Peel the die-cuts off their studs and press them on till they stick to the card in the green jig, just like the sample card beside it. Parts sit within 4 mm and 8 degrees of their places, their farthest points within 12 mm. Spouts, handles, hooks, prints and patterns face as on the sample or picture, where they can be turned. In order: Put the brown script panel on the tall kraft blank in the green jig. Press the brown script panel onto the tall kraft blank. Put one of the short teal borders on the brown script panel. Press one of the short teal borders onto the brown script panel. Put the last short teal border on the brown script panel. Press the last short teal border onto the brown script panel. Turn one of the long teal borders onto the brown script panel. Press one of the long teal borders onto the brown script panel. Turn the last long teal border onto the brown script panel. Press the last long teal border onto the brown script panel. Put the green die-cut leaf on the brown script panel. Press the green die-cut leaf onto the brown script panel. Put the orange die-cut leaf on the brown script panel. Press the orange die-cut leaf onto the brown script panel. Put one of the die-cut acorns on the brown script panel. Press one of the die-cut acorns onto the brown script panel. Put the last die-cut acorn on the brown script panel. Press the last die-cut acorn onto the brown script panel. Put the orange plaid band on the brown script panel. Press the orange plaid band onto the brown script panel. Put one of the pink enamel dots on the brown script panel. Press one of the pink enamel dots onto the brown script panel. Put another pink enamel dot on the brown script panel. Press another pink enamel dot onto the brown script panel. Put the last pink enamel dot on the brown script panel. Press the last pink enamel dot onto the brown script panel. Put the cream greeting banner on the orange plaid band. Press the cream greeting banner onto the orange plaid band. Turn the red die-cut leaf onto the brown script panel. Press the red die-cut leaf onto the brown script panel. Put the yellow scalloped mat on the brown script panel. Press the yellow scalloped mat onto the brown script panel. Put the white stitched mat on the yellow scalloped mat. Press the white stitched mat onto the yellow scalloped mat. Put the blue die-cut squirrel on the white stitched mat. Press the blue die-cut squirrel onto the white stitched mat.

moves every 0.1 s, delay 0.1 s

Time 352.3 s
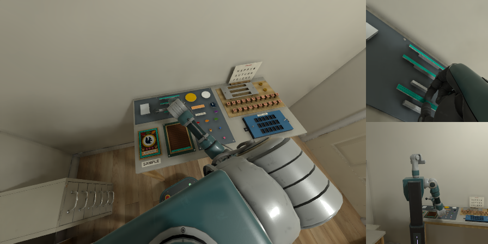C561 R483661354497600509485491598000t517535606i519554608m507544567r490541560l478540554e544633269 E472560

R510505451497498499500
R508510462
R505513475
R502513488
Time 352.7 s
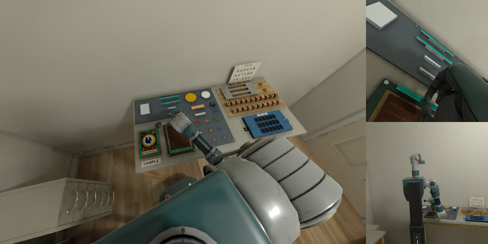C561 R487663337498600506483494598000t517535606i519554608m507544567r490541560l478540554e551634255 E472560

R501510495e505499498
R500505499
hold
hold
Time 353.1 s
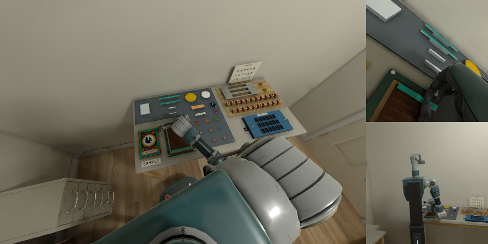C561 R488667335498600506483494598000t517535606i519554608m507544567r490541560l478540554e553634252 E472560

R499499498500499500500
R499499498499498500500
R499499498499497500500
R499500499
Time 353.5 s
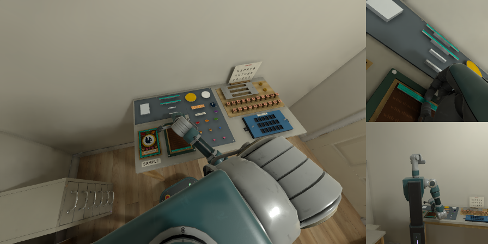C561 R487667334498600505481495598000t517535606i519554608m507544567r490541560l478540554e553634252 E472560

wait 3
Rt500502499i500499499
R500499499t501500500i500499500
Rt500499500i500501500
R500498499t500498500i500502500
R500496499t500497500i500503500
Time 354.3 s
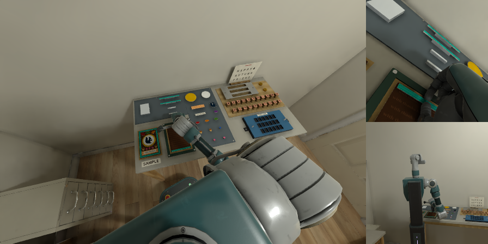C561 R487667334498600505480495598000t518535606i519554608m507544567r490541560l478540554e554634253 E472560

R500493498t500494501i499509500m500500502r500500502l500500502
R501494493495500499500t500496500m500500505r500498503
R501496488491500498500t500498500m500500505r500498503
R501498488490500497500m500500504r500499503l500500502
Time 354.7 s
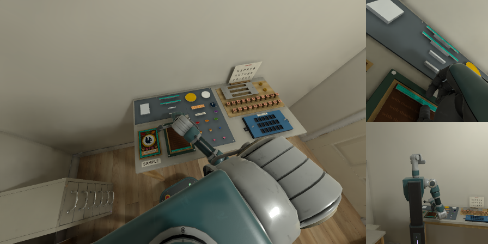C561 R488665333498600503480497598008t518530607i518562608m507544569r490541562l478540556e554634253 E472560

R501501491492500498500
R501506495m500500502r500500502
R500509497r500500502l500500501
R500507498
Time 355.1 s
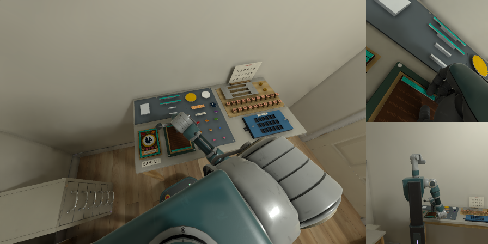C561 R488665330501600492480508598009t518530606i518564608m507543574r490540564l478540558e552634255 E472560

R500505498499500499500r500501501
Rl501499501
Ri499501502
R500504497i499501503
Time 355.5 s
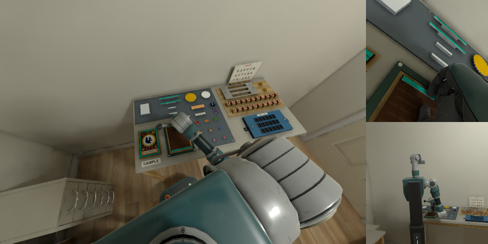C561 R488666330501600492480508598008t518530606i518563606m507543574r490540566l478540559e552634255 E472560

R500501497
R500496497
R498491505500500500500
R495487519502501501500i500501501
